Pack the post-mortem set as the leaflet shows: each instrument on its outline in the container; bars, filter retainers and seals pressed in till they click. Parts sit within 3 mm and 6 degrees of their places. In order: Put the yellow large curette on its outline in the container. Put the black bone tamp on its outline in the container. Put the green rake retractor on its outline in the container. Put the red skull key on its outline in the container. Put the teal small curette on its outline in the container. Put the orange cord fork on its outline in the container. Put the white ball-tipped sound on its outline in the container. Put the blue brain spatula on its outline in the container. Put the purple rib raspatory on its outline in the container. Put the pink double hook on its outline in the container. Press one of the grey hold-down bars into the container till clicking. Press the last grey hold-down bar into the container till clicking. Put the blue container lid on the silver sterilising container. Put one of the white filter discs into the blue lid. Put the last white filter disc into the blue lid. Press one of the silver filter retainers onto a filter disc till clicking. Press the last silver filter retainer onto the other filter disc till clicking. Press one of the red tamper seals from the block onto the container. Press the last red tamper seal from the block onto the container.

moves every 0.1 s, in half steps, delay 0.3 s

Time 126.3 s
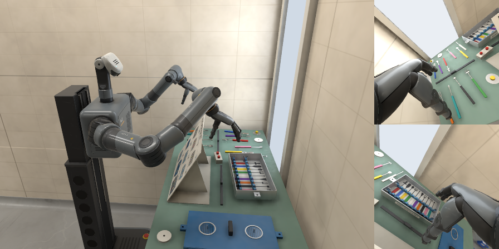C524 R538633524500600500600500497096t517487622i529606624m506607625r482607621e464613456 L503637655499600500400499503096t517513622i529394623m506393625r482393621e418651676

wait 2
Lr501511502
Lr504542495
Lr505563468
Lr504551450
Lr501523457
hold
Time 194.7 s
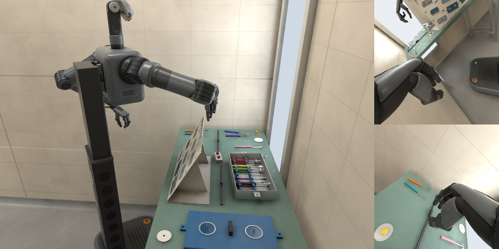C524 R525654629500600500511500599028t517526623i526570624m506570624r487541566e513580517 L382685673499600500405499531019t517471623i525435624m506436624r487460567e323590620

R452568590501502498500
R454572586
R455576580
R460576571
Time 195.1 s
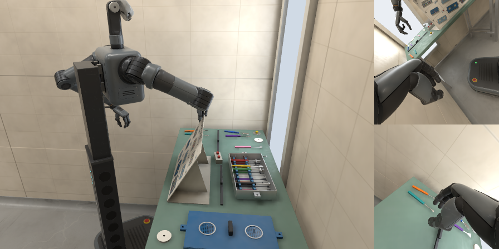C524 R514668649500600500510500600035t517521624i526573625m506573625r487541567e510594536 L382685673499600500405499531019t517471623i525435624m506436624r487460567e323590620

R469572558
R479562539
R490550524
R497536510
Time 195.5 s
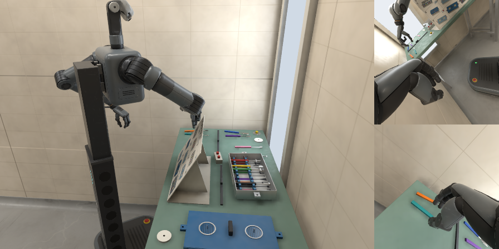C524 R506684663500600499510501600035t517521624i526573625m506573625r487541567e500605554 L382685673499600500405499531019t517471623i525435624m506436624r487460567e323590620

R499522502e492504511
R500512500
hold
hold
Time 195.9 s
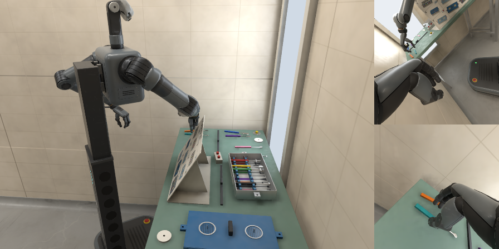C524 R505691666500600500510500599035t517521624i526573625m506573625r487541567e496608560 L382685673499600500405499531019t517471623i525435624m506436624r487460567e323590620

hold
hold
hold
R501500498
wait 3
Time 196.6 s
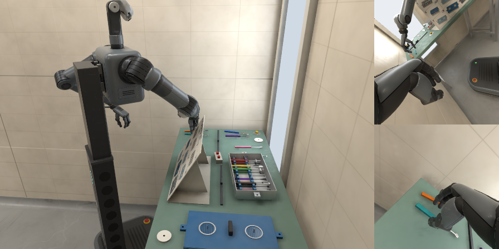C524 R505691666500600500510500599035t517521624i526573625m506573625r487541567e495608560 L382685673499600500405499531019t517471623i525435624m506436624r487460567e323590620

R504514497t500507500i500495500m500495500
R506526497
R505528498t500506500i500495500m500495500
R502520501t500505500i500495500m500495500
R500512500t500504500i500495500m500495500
R500508500t500504500i500495500m500495500
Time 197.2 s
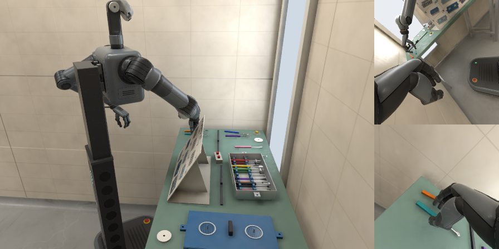C524 R506696665500600500510500599024t517527624i525568625m506568625r487541567e494609561 L382685673499600500405499531019t517471623i525435624m506436624r487460567e323590620

Rt500505500i500495500m500495500
Ri500495500m500495500
Rt500506500i499495500m500495500
Rt500505498i500498499m500498499
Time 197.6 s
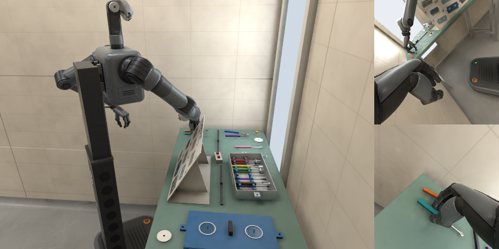C524 R506697665500600500510500599016t517530624i525563625m506563625r487541567e493609562 L382685673499600500405499531019t517471623i525435624m506436624r487460567e323590620

R500502500t501512496i500495498m500496498r500500498
Rt502518494i499493497m500494497r500500497
R500496500t502518494i499491497m500492496
R500488500r500500497
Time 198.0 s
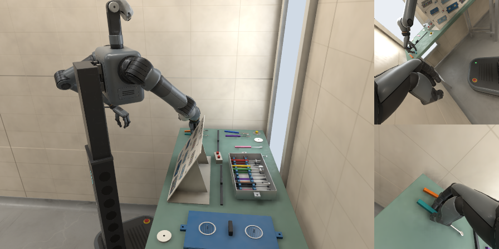C524 R505697665500600500510500599008t516534624i525559624m506559624r487541566e493609562 L382685673499600500405499531019t517471623i525435624m506436624r487460567e323590620

R502478501r500500497
R502470501r500500497
R501472498r500500497
R498480499
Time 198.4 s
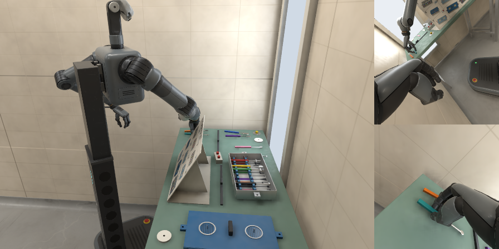C524 R505696665500600500510500599007t516535623i525559624m506558624r487541563e494609561 L382685673499600500405499531019t517471623i525435624m506436624r487460567e323590620

R500488500i499491497r500501497
R500494500
hold
R500498500t503517494r500501498
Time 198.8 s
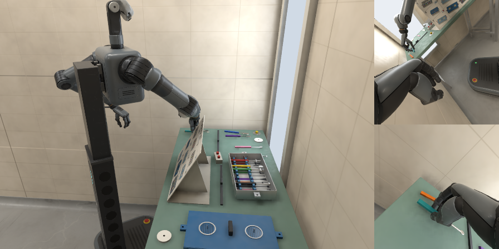C524 R505690665500600500511500599007t516535623i525559624m506558624r487541559e496608559 L382685673499600500405499531019t517471623i525435624m506436624r487460567e323590620

hold
hold
R501476498
R503448495
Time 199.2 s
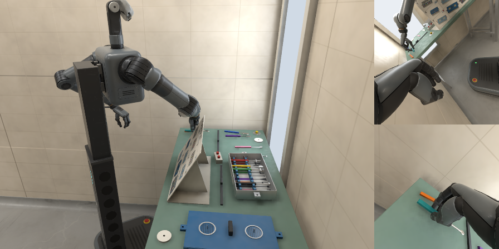C524 R505690665500600500510500599007t517535623i525559624m506558624r487542557e496607559 L382685673499600500405499531019t517471623i525435624m506436624r487460567e323590620

R506422485497500501500
R510406473e548452460
R516398457496498503500e553442447
R522402437495496502500
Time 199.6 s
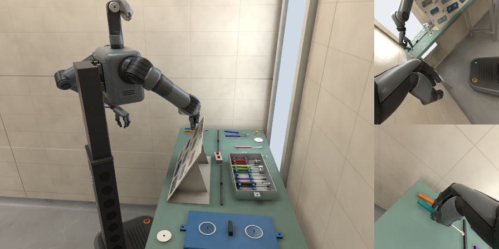C524 R506680664500600500511500599007t517535623i525559624m506558624r486542556e501604555 L382685673499600500405499531019t517471623i525435624m506436624r487460567e323590620

R530418418493496501500
R537438404490498502500
R541464393490498502500
R543484389492496502500
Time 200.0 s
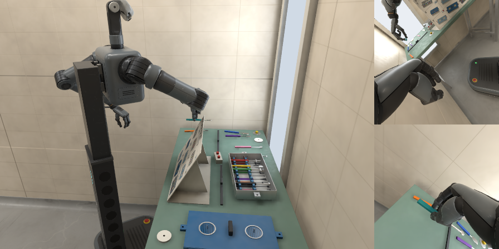C524 R510661654500600497509503600007t517535623i525559624m506558624r486542556e511592541 L382685673499600500405499531019t517471623i525435624m506436624r487460567e323590620

R543498385489496503500e504448416
R543500385489496503500
R546502384490496502500
R546502384490498502500
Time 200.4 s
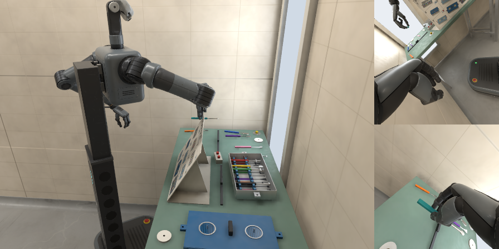C524 R519654630500600491507509599007t517535623i525559624m506558624r486542556e513582521 L382685673499600500405499531019t517471623i525435624m506436624r487460567e323590620

R544500383490498502500
R544500383490496502500
R545502386490496502500
R544500388490498502500
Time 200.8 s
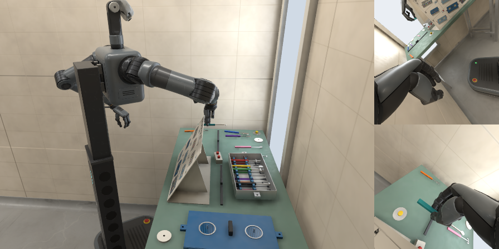C524 R528654605499599485505515599007t517535623i525559624m506558624r486542556e510572505 L382685673499600500405499531019t517471623i525435624m506436624r487460567e323590620

R544500388491498500500
R545500386493498501500
R545500386e473464465 Le500500500
R543500385e473466470
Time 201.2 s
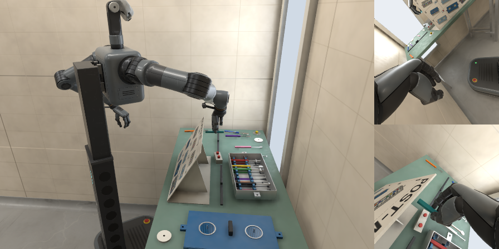C524 R539654577499597478502522597007t517535623i525559624m506558624r486542556e503563493 L382685673499600500405499531019t517471623i525435624m506436624r487460567e323590620

R545500386
R545500386
R545498386
R543500385
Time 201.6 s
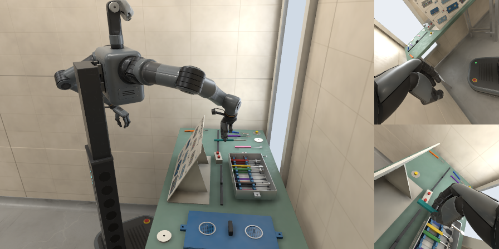C524 R548655552498597477502523597007t517535623i525559624m506558624r486542556e497557486 L382685673499600500405499531019t517471623i525435624m506436624r487460567e323590620

R543504385
R543512389
R538536398
R535562410e520544518
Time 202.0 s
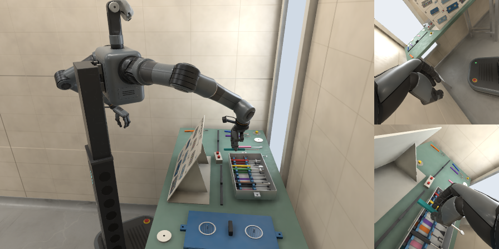C524 R558655527498597477502523597007t517535623i525559624m506558624r486542556e494555483 L382685673499600500405499531019t517471623i525435624m506436624r487460567e323590620

R527580433e524554527
R519582456
R509572475
R504556488
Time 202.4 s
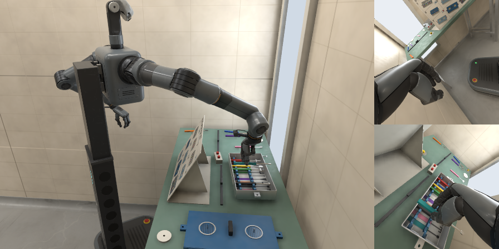C524 R565664508498597477501523597007t517535623i525559624m506558624r486542556e497564486 L382685673499600500405499531019t517471623i525435624m506436624r487460567e323590620

R502536496
R499522497i499490496m500493497
R501510498
R500504500498500499500
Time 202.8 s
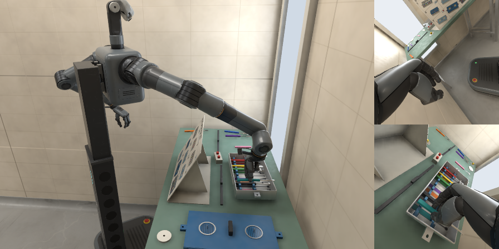C524 R567679504498597477501523597007t517535623i525559624m506558624r486542556e500575491 L382685673499600500405499531019t517471623i525435624m506436624r487460567e323590620

hold
hold
R500498500
hold
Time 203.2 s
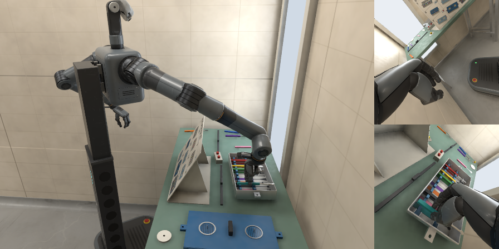C524 R567681503499597476501524597007t517535623i525559624m506558624r486542556e500576492 L382685673499600500405499531019t517471623i525435624m506436624r487460567e323590620

hold
R499504502
R498510504500498500500
R497526501
R498538499
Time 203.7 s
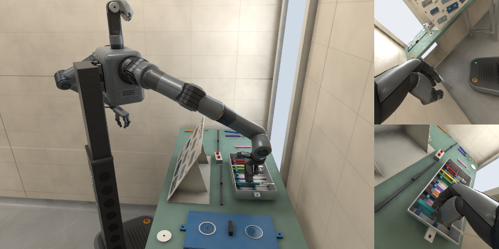C524 R567681503499597476501524597007t517535623i525559624m506558624r486542556e500576492 L382685673499600500405499531019t517471623i525435624m506436624r487460567e323590620

R499538502
R500528500
R500518500
R500510500
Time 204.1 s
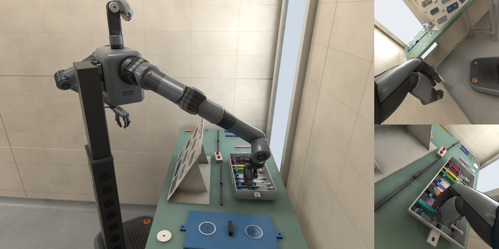C524 R566689504499597476500524597007t517535623i525559624m506558624r486542556e501582495 L382685673499600500405499531019t517471623i525435624m506436624r487460567e323590620

R500504500
R500502500
hold
hold
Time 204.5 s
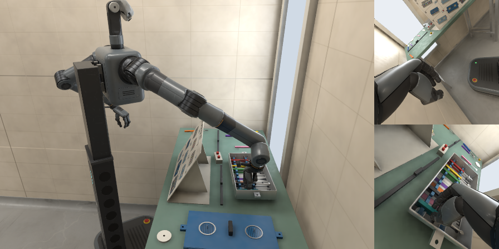C524 R566691504499597476500524597007t517535623i525559624m506558624r486542556e501584497 L382685673499600500405499531019t517471623i525435624m506436624r487460567e323590620

hold
R500500500t501508498i500495499m500496499
Rt499500500i500499500m500499500
R500502500t500499500i500501500m500501500
R501502503t500499500i500502500m500502500
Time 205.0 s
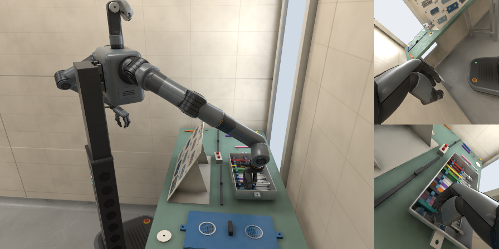C524 R566691504499597476500524597007t517535623i525559624m506558624r486542556e501585497 L382685673499600500405499531019t517471623i525435624m506436624r487460567e323590620

R501498503t500499500i500502500m500502500
R500492504t500498500i500503500m500503500
R498480504t500497500m500503500
R498466504
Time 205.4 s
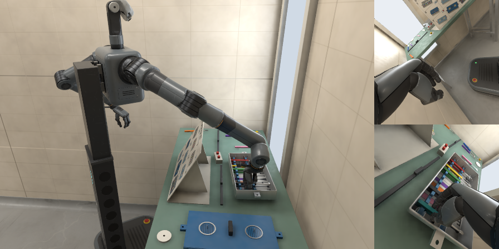C524 R566691504499597476500524597011t516533624i525561625m506560624r486542556e501585497 L382685673499600500405499531019t517471623i525435624m506436624r487460567e323590620

R499454502i500502500m500502500r500499504e496454478
R501448503r500499505
R499456502r500499505
R499468502t501499500r500499506
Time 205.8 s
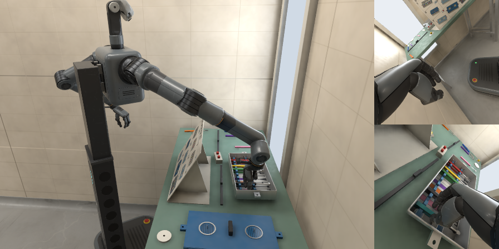C524 R566686505499597476500524597017t516530624i525563625m506563625r486542556e501578493 L382685673499600500405499531019t517471623i525435624m506436624r487460567e323590620

R500482500r500499505
Rr500499504
hold
Rr500500501
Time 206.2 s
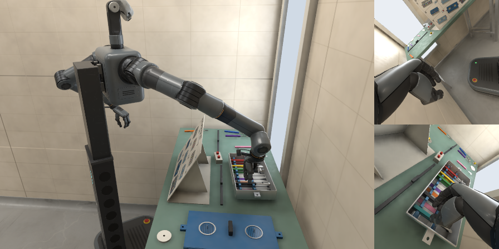C524 R566677505499597476500524597019t517529624i525565625m506564625r487540565e500572490 L382685673499600500405499531019t517471623i525435624m506436624r487460567e323590620

hold
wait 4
R498476504t500495500i501505500m500506500
R496450512t500492500i501508500m500509500
R490424527501500498500m500507500
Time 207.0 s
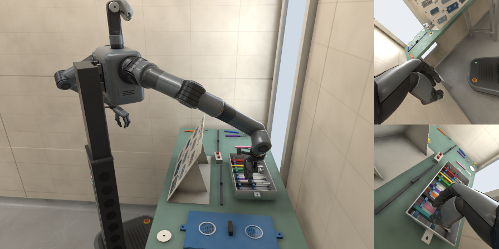C524 R566677505499597476500524597019t517529624i525565625m506564625r487540567e500573490 L382685673499600500405499531019t517471623i525435624m506436624r487460567e323590620

R483412545
R476410566502500501500
R469420583504498502500
R466434598504498500500
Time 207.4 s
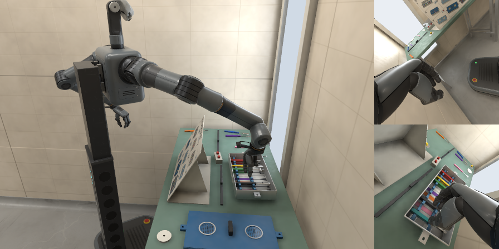C524 R564662511500597476501524597034t517521624i526572625m506572625r487540567e496561485 L382685673499600500405499531019t517471623i525435624m506436624r487460567e323590620

R464448606504498500500
R460462610504498500500e503478506
R460472613506498501500e510492510
R458482616506498501500e516506513
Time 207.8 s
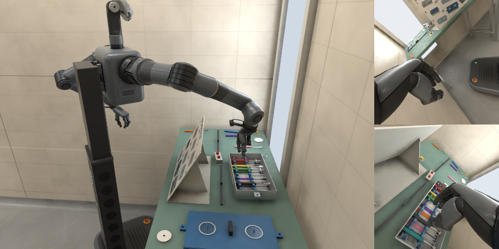C524 R557648531500598478499522598035t517521624i526572625m506572625r487540567e492552482 L382685673499600500405499531019t517471623i525435624m506436624r487460567e323590620

R456494617506498501500
R458498618506496501500
R460498617506496501500
R458500616506498501500
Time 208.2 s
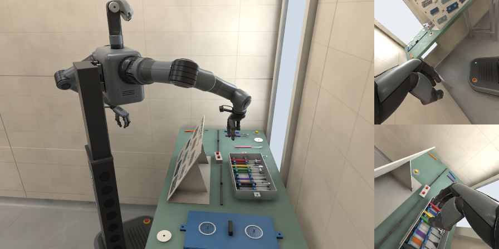C524 R549644553500598481498519598035t517521624i526572625m506572625r487540567e496553485 L382685673499600500405499531019t517471623i525435624m506436624r487460567e323590620

R458500616507498499500
R457500620507498499500e539528550
R457500615507498499500
R457500615507496499500
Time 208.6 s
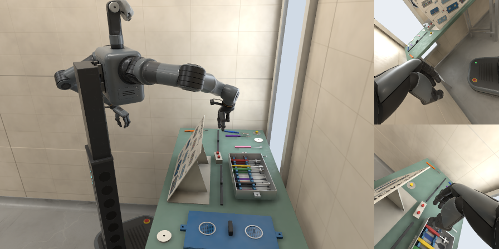C524 R539644582500599486495514599035t517521624i526572625m506572625r487540567e503560493 L382685673499600500405499531019t517471623i525435624m506436624r487460567e323590620

R458500616
R458500616504498500500
R458502616507498499500
R458506616507498499500
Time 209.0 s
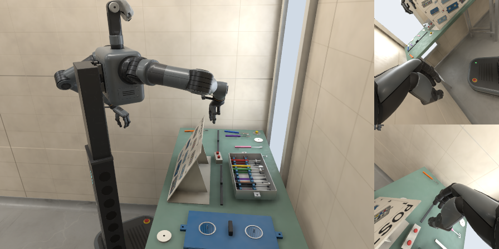C524 R530644608500599490494510599035t517521624i526572625m506572625r487540567e511567507 L382685673499600500405499531019t517471623i525435624m506436624r487460567e323590620

R458510616507498499500e515532594
R458522613506498501500
R460532613506498501500
R461546606505498498500
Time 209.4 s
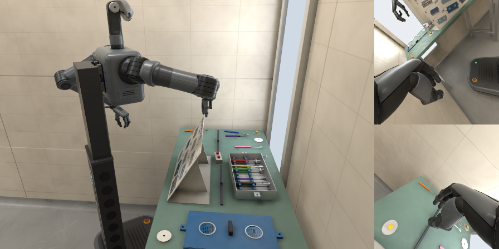C524 R521645634500600494492506599035t517521624i526572625m506572625r487540567e516575526 L382685673499600500405499531019t517471623i525435624m506436624r487460567e323590620

R463556603505498498500
R467570596504498500500
R469580588504498500500
R474592574
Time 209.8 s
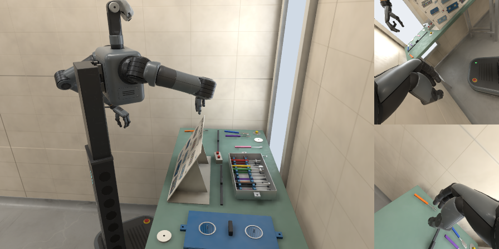C524 R513652655500600497490503599035t517521624i526572625m506573625r487540567e513585548 L382685673499600500405499531019t517471623i525435624m506436624r487460567e323590620

R480600562504500497500
R487598545
R492590528503500499500
R497574514
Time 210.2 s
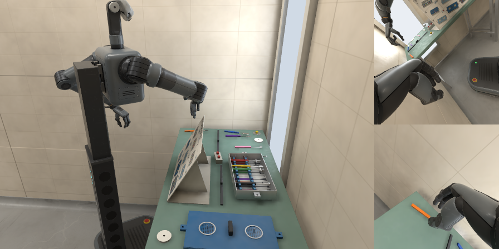C524 R506670673499600498489502599035t517521624i526573625m506573625r487540567e502595568 L382685673499600500405499531019t517471623i525435624m506436624r487460567e323590620

R502554505
R502534501e475502525
R503520499e489494517
R503510499e494494511
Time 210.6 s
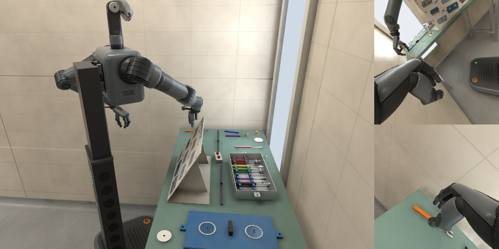C524 R504689679500600500489500599035t517521624i526573625m506573625r487540567e490601579 L382685673499600500405499531019t517471623i525435624m506436624r487460567e323590620

Re497496505
R500500500
hold
hold
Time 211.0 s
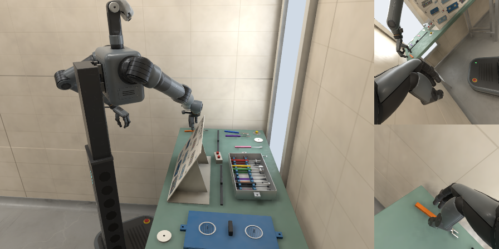C524 R505692679500600500489500599035t517521624i526573625m506573625r487540567e488599581 L382685673499600500405499531019t517471623i525435624m506436624r487460567e323590620

hold
hold
R503500499
hold
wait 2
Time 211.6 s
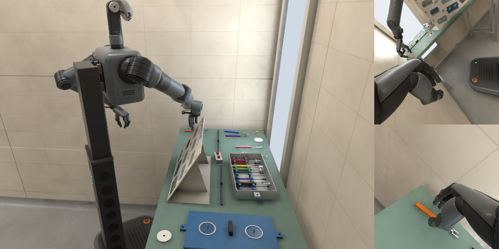C524 R505692679500600500489500599035t517521624i526573625m506573625r487540567e488599582 L382685673499600500405499531019t517471623i525435624m506436624r487460567e323590620

R502510501t500507500i500495500m500495500
R503522499
R502524501t500506500i500495500m500495500
R502520501t500505500i500495500m500495500
R498512499t500505500i500495500m500495500
